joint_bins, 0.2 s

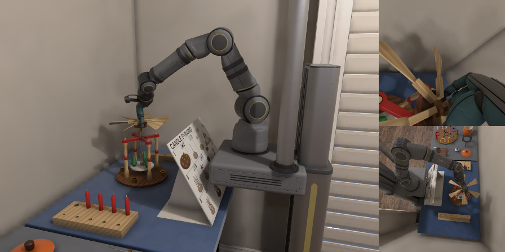R joints -28 21 -23 106 -40 43 90, 524 -31 250, 2 -3 -100, 57 -82 4, 39, tips 12 4 104, 12 74 105, 5 36 62. Torso joints 588. Base. Camera -5 1032 537, 27 -93 -25, -96 -28 0

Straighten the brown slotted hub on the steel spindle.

128 128 128 128 128 128 128 106 128 129 128 128 125 128 128 128 128 128 128 128 128
